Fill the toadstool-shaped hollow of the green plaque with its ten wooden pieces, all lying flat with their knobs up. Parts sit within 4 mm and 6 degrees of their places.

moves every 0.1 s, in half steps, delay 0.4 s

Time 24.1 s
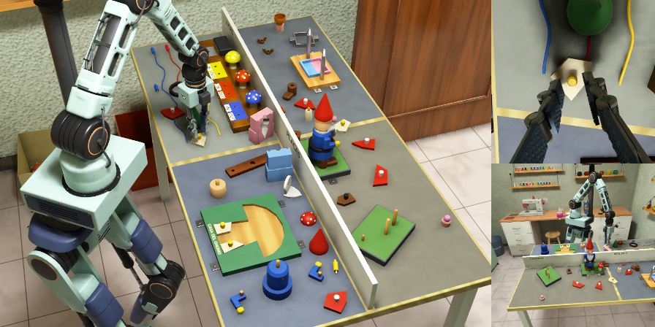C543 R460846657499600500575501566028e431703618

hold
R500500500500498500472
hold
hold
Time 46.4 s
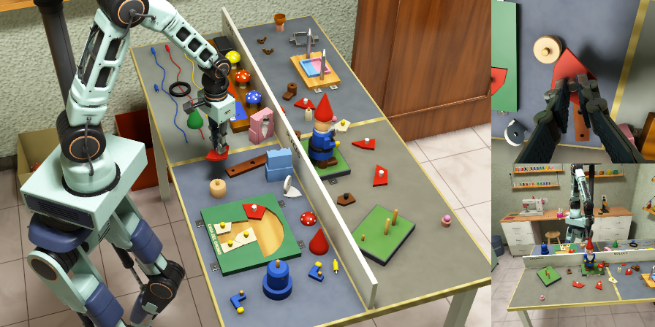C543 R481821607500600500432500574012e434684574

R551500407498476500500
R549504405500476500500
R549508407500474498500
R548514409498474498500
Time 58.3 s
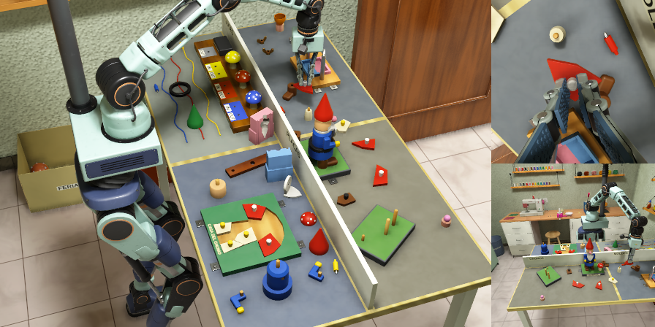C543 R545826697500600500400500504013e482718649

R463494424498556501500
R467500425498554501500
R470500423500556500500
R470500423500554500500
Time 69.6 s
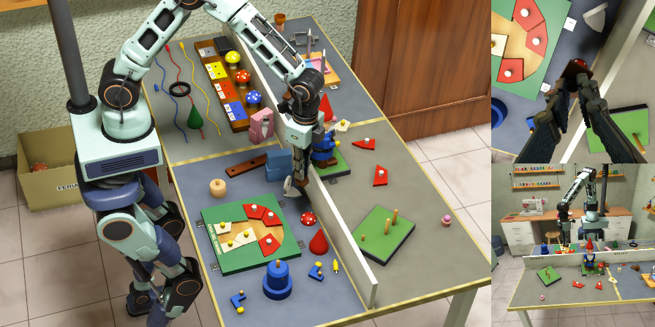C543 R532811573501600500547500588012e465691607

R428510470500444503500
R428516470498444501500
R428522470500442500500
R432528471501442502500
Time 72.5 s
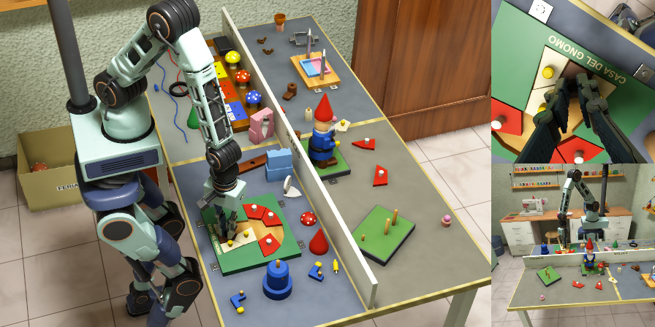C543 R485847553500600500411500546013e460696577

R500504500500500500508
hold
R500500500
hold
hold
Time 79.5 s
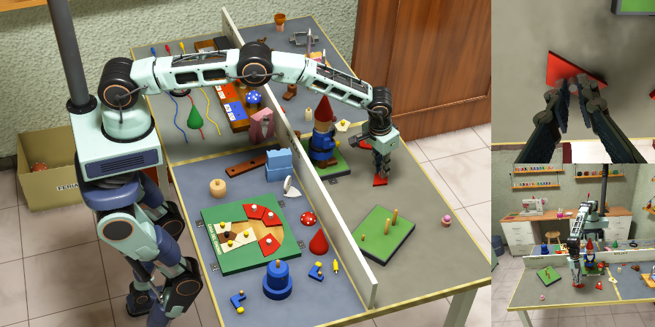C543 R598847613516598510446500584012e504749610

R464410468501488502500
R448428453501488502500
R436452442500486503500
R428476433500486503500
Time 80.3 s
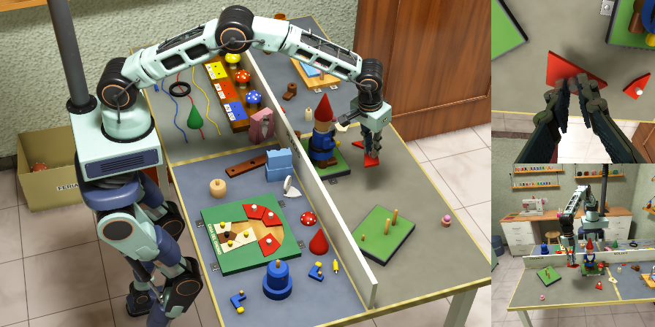C543 R582816598514598512434500575012e491717602

R413500443498486501500
R409500447498486501500
R407498451500488503500
R407498457501488502500
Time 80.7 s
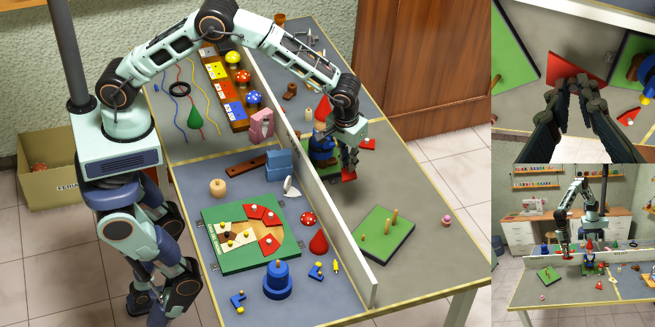C543 R564816584513598514427500568012e480706594

R404500460501488502500
R400500462501488502500
R402502466501488502500
R401512469500486503500
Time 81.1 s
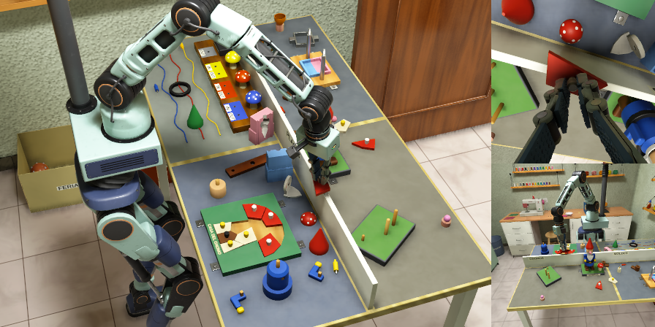C543 R543816573512598514421501561012e468697589

R406524471500486503500
R421548476501488502500
R442566482501490502500
R464572489498490501500
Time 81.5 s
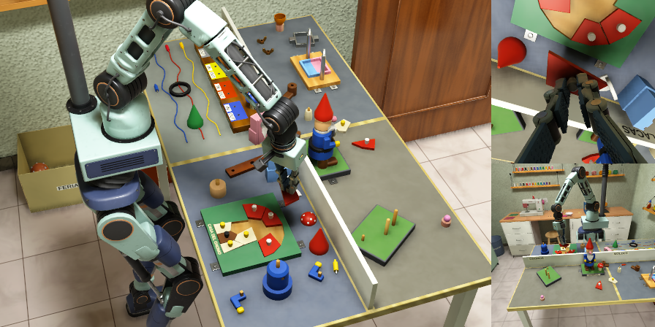C543 R521817565510598516415500553012e456690585

R483566496500492500500
R492552499500494500500
R499534498
R500516500
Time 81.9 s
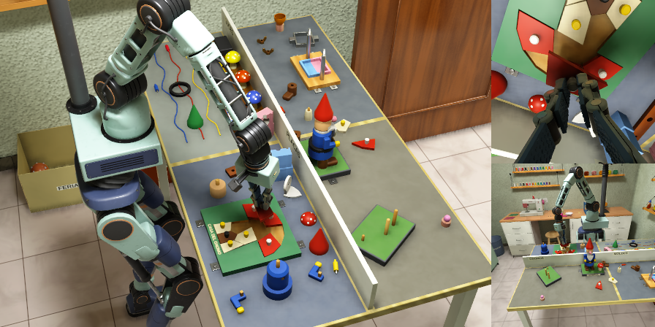C543 R508830560508598517411500545012e456693578

hold
R498500501500498500500
R500500500
R500500500500500500500
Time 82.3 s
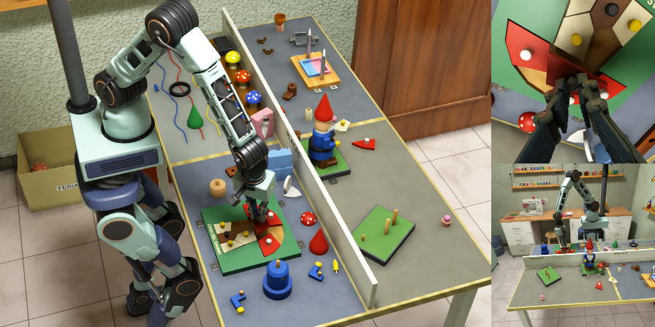C543 R507838560508598517410500543012e459697574

R500502500
R501514502
R501526502
R503526500
R500518500
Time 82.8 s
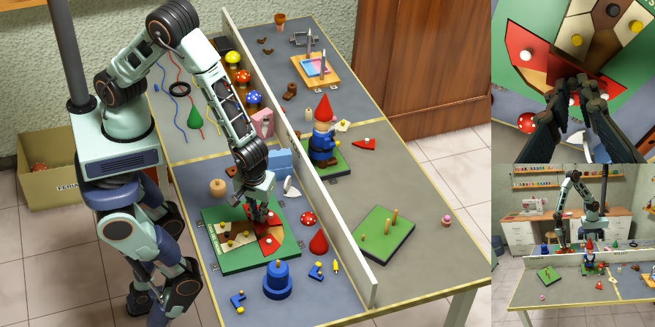C543 R507839560508598517409500542012e459697574

R500514500
R500514500
R499514498
R499510498
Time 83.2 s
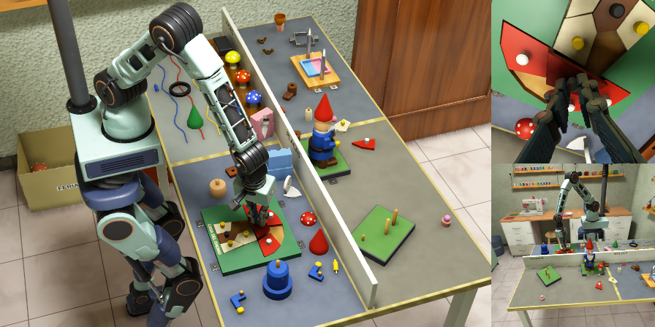C543 R507843560508598517409500542012e462700572

R500506500
hold
hold
R500502500500500500510
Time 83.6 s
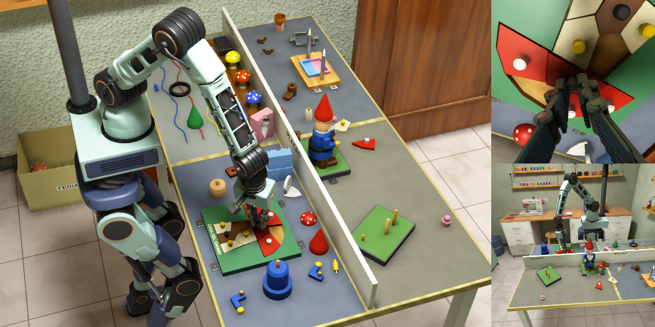C543 R507846560508598517409500542012e463702570

R500502500500500500508
hold
hold
hold
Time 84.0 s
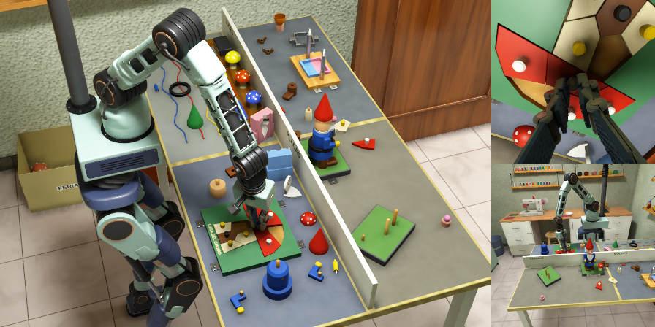C543 R507847560508598517409500542012e463702570

hold
R499476498
R499448498500500500507
R497424505498500501500
R498410515
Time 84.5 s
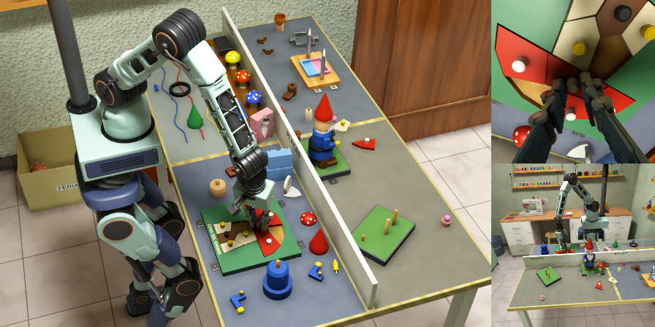C543 R507847560508598517409500542021e463702570

R500410537498500501500
R502420557497500503500
R502442578497500503500
R504460592497500503500
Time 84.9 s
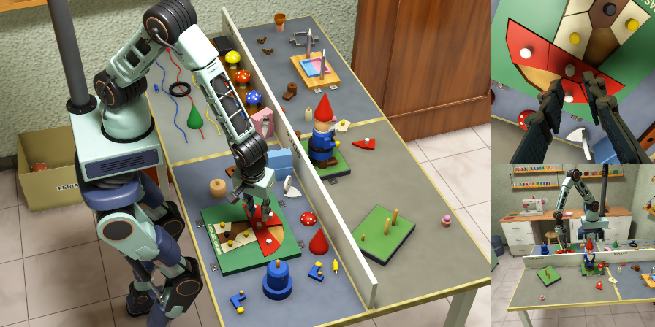C543 R506831562508598516409500542028e455693578

R505478600
R507490605498500501500
R509498604497500503500
R513500603
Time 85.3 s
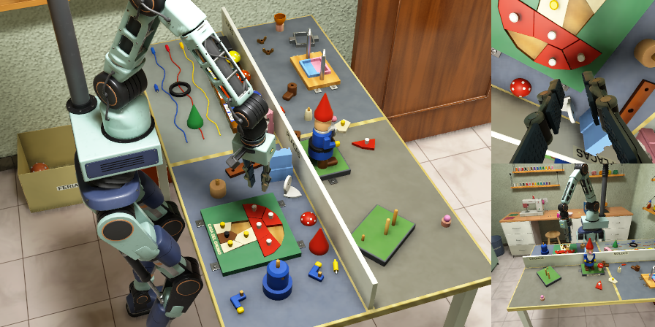C543 R507817578507599513410500543028e447684593

R520500602498500501500
R526500600498500501500
R534500600498500501500
R540500598498500501500
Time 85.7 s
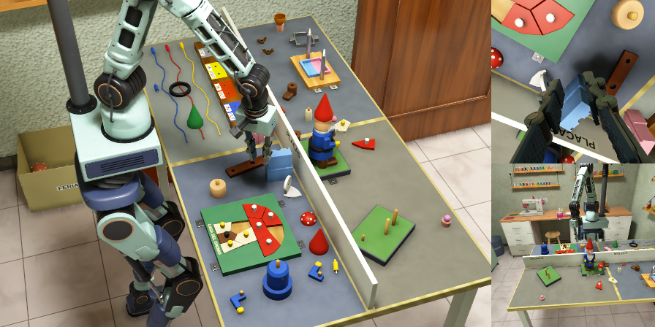C543 R509816601506599511410500543028e446682602

R548500594498500501500
R555500587498500501500
R562500584497500500500
R568500578497500500500
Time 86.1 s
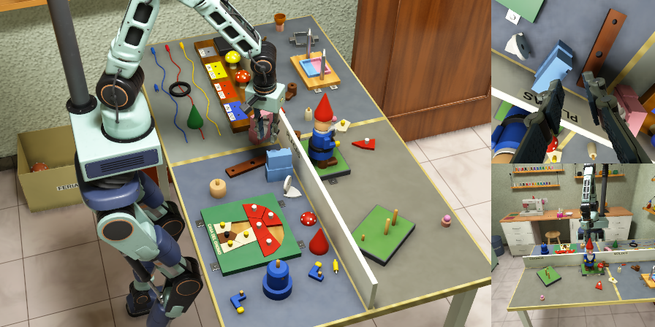C543 R516816623504600509410500543028e452684610

R574500573
R580502568498500501500
R584502562497500500500e557548543
R588500558
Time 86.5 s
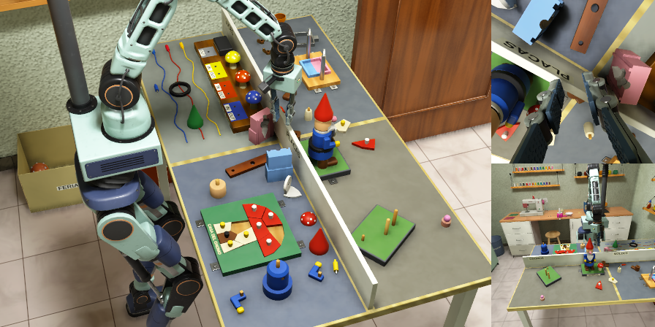C543 R529816642503600506410500543028e463690618

R590500551499500498500
R596504546497500500500
R596514546497500500500
R589526544497500500500
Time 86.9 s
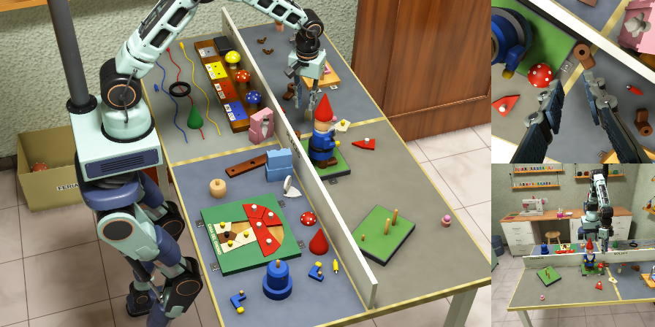C543 R547816657501600505410499543028e476701626

R581542538
R569558533499500498500
R547564523
R527562513499500496500
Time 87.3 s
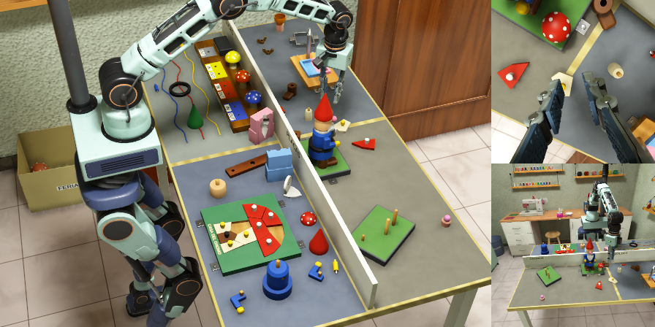C543 R567819667500600502410499543028e490721635

R515550505
R507534502499500498500
R503516500
R501506502
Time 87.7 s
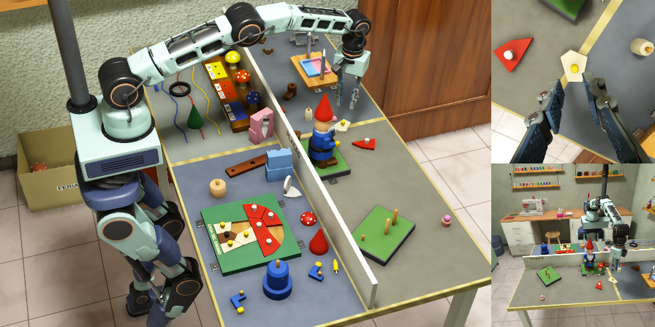C543 R578833672499600500410499543028e498743640

hold
hold
R490514501
R482528500
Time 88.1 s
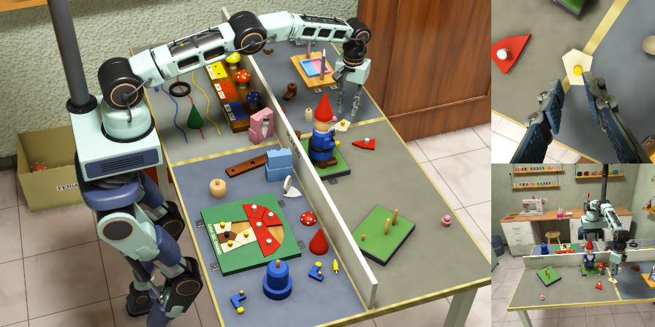C543 R578837672500600500410500543028e499747641

R487538501
R496542501
R498538501
R500524500
R500512500
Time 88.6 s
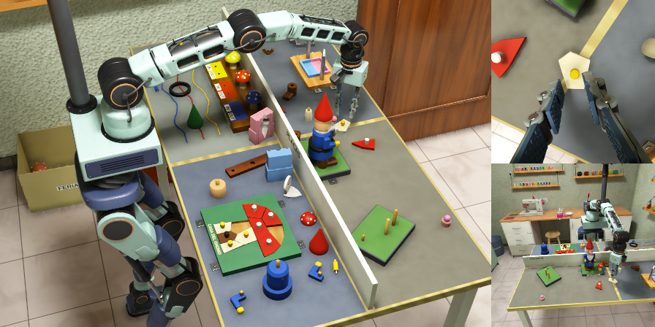C543 R576841672500600500410500543028e499746641

hold
hold
hold
R500500500500500500472
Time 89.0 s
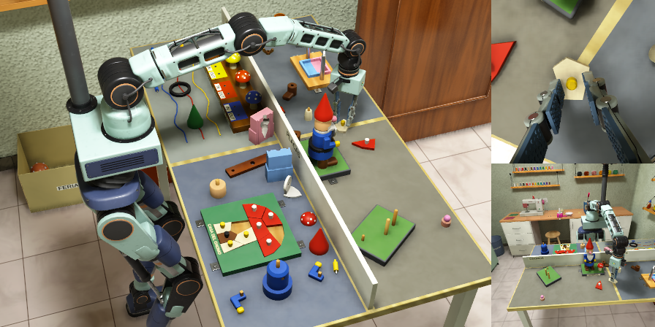C543 R576849672500600500410500543028e499749641

hold
hold
hold
hold
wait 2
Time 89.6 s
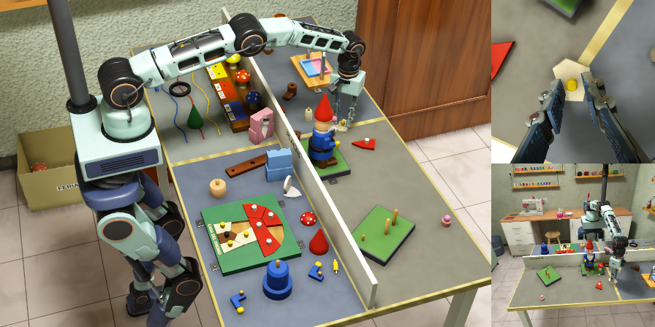C543 R576849673500600500410500543021e499749641

hold
R500476500
R499448498
R496420495500502500500
R488410492501506502500
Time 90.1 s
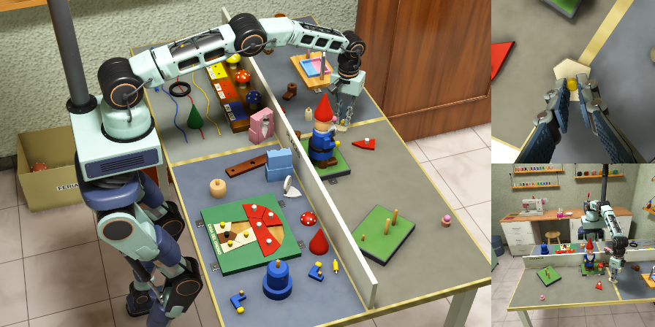C543 R576849673500600500410500543012e499749641

R474408483501508502500
R458414473500508500500
R440430459498510501500
R425448451500510503500
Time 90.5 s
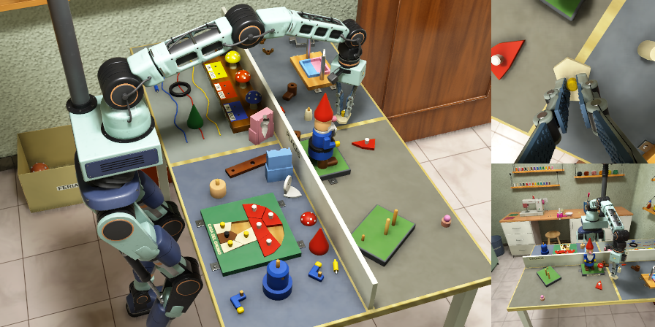C543 R575833672500600500411500545012e497738640

R417470445500510503500
R413486443498510501500
R413498440498510501500
R415500439500510503500
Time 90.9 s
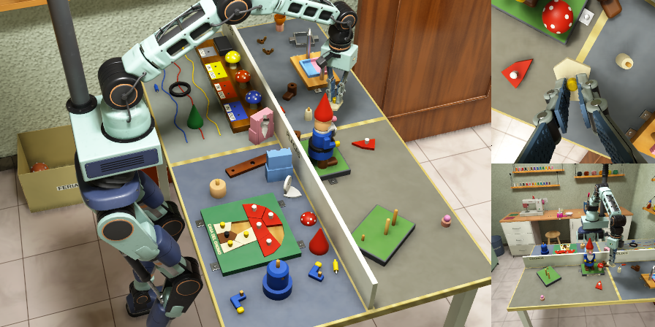C543 R562818664501600500414500551012e486714634

R418500434500510503500
R422500432500508503500
R427500428500508503500
R427500423498510501500
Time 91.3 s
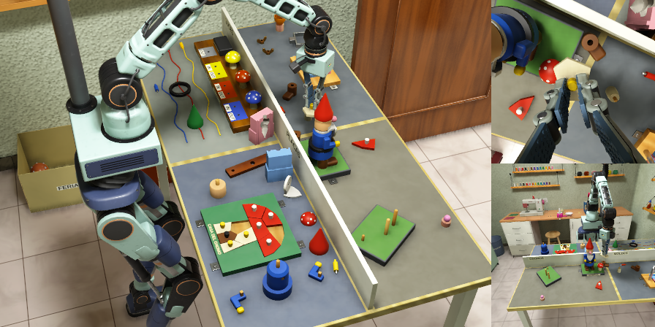C543 R543816650501600500418501558012e473698627

R433500420498510501500
R436500418500510503500
R440500417500510503500
R444500411498510501500
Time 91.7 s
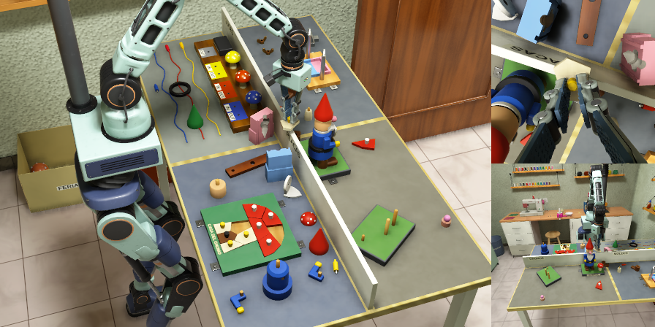C543 R527816634501600500422501563012e461689620

R448500407498508501500
R452500406498508501500
R458500406498510501500
R461500404498510501500
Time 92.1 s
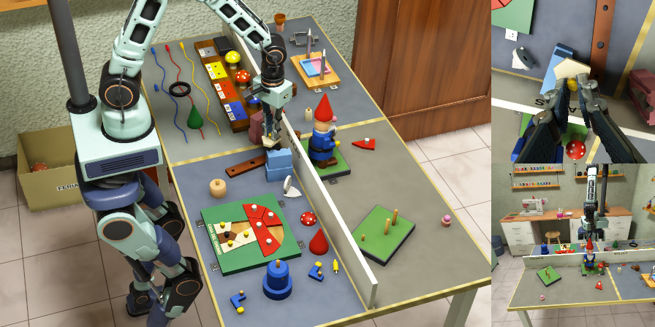C543 R514816615501600500428500569012e452683613

R464502401498510501500
R468506400498510501500
R472516405498510501500
R475530408500510500500
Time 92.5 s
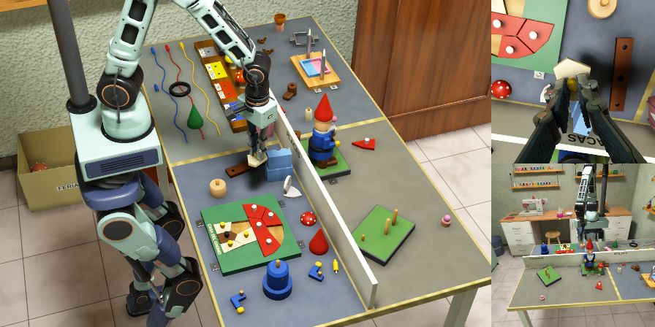C543 R504816594500600500433500574012e446681607

R477548422499508498500
R480564438497508500500
R487570461498508501500
R496564480500506500500
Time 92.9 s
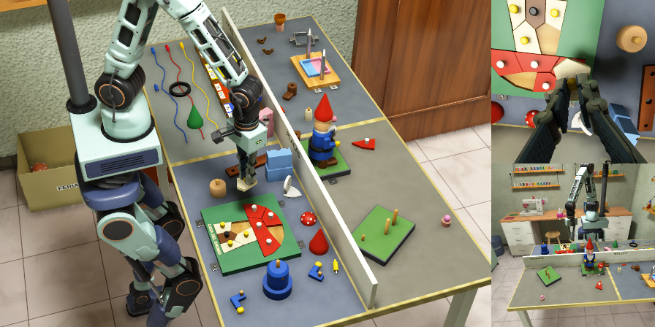C543 R498820573500600500438500579012e448683599

R499548493499504498500
R499534498
R498518501
R500504500500502500500
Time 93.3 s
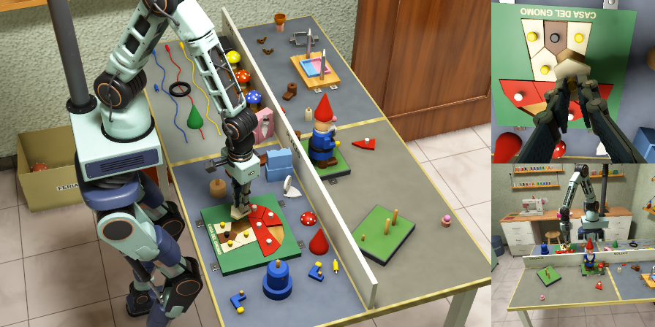C543 R495834563499600500443499582012e458690590

hold
R500500500
R500502500
R501514502
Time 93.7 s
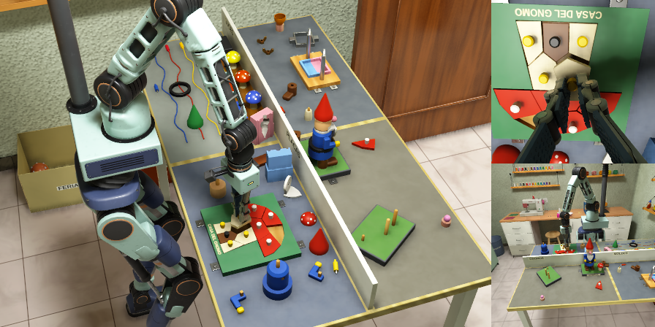C543 R495839563500600500444500583012e461692588

R501524502
R500526500
R502520499
R500516500
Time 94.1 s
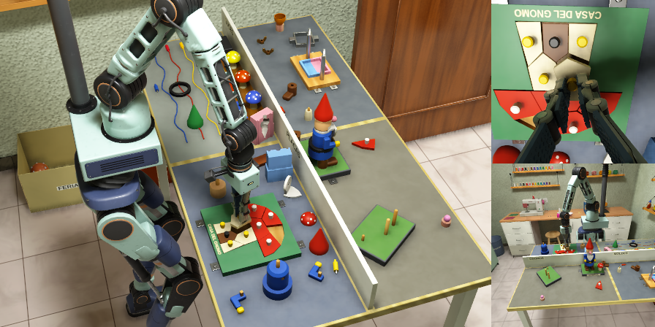C543 R495840563500600500444500583012e462693588

R500512500
R500512500
R500510500
R500506500
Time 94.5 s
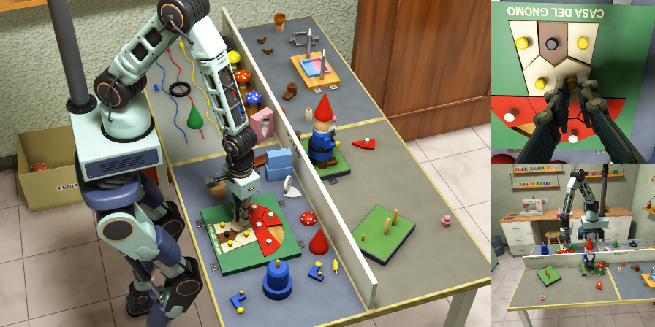C543 R495845563500600500444500583012e465696585

hold
hold
R500502500500500500510
R500502500500500500508
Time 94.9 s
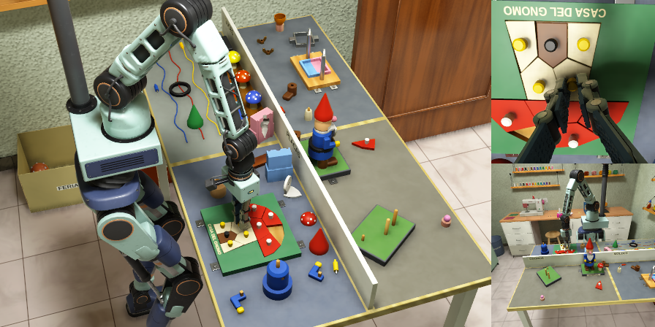C543 R495847563500600500444500583012e466697585

hold
hold
hold
hold
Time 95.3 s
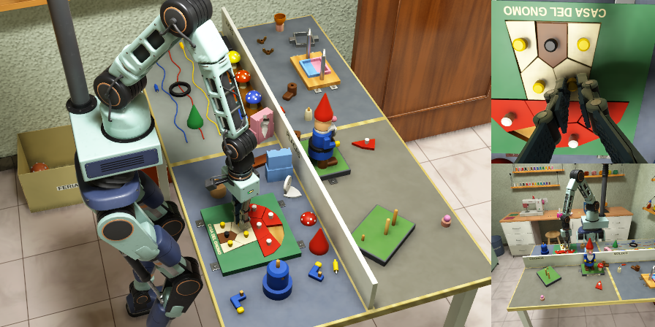C543 R495847563500600499444500583018e466697585

R500474500
R500446500500500500507
R502420509499508498500
R507406517499516498500
R515406535499520498500
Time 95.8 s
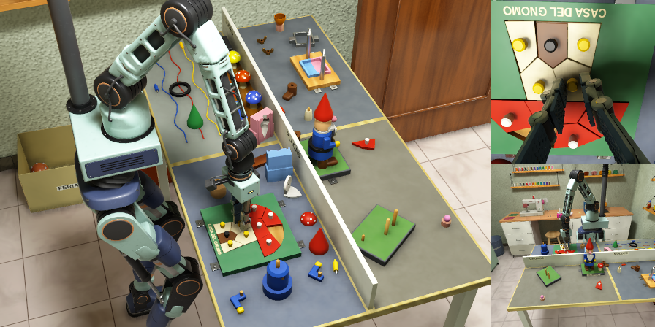C543 R495845563500600500444500583021e465696586

R523412551499522498500
R532430567499522498500
R540444582499522498500
R542462591499520498500
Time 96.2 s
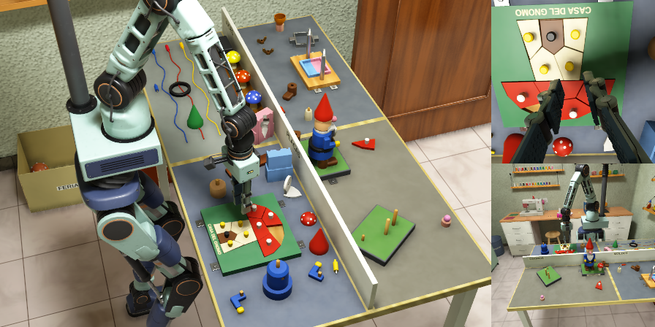C543 R497826567502600499453502588027e452685597

R546476595499520496500
R546488598499522496500
R547496597500522497500
R547500597502522496500
